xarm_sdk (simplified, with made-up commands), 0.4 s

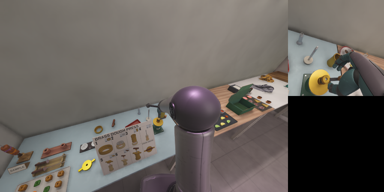R 548 60 214, 0 0 -100, 100 -10 0, 42, tips 15 19 124, 24 75 126, 6 75 125, -10 40 66, -21 39 59. Base. Camera 27 159 825, 77 4 -63, 5 -100 0
arm.set_servo_cartesian([547.6, 60.3, 213.8, -179.9, 0.0, 84.4])
arm.set_gripper_position(369)
arm.move_thumb(15.2, 18.8, 124.2)
arm.move_index(23.5, 75.3, 125.6)
arm.move_middle(6.0, 75.5, 124.9)
arm.move_ring(-9.7, 40.2, 66.1)
arm.move_little(-21.4, 39.3, 59.5)
base.move(0.0, 0.0, 0.0)

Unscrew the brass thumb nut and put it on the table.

arm.set_servo_cartesian([546.3, 59.6, 209.6, -179.8, 0.1, 80.6])
arm.set_gripper_position(371)
arm.move_thumb(15.3, 18.5, 124.2)
arm.move_index(23.5, 74.6, 125.2)
arm.move_middle(6.0, 75.7, 125.0)
arm.move_ring(-9.8, 40.2, 65.7)
arm.move_little(-20.9, 39.1, 58.9)
